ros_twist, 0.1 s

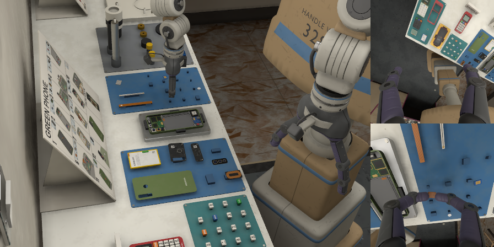R 124 -483 34, 1 1 -100, -67 -74 -1, 10, tips 0 -14 130, 0 13 130. L 386 136 417, 0 0 -100, 0 -100 0, 126, tips 0 75 146, 0 -74 147. Base. Camera 1002 403 1096, -53 -49 -69, -72 69 6

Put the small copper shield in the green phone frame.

right_twist: {linear: {x: 0.220, y: 0.123, z: 0.001}, angular: {x: 0.00, y: -0.10, z: 0.36}}
right_gripper: {position: 0.000}
right_thumb: {thumb_x: 0.000, thumb_y: 0.000, thumb_z: 0.000}
right_index: {index_x: 0.000, index_y: 0.000, index_z: 0.000}
left_twist: {linear: {x: 0.000, y: 0.000, z: 0.000}, angular: {x: 0.00, y: 0.00, z: 0.00}}
left_gripper: {position: 0.126}
left_thumb: {thumb_x: 0.000, thumb_y: 0.000, thumb_z: 0.000}
left_index: {index_x: 0.000, index_y: 0.000, index_z: 0.000}
cmd_vel: {linear: {x: 0.000, y: 0.000}, angular: {z: 0.00}}
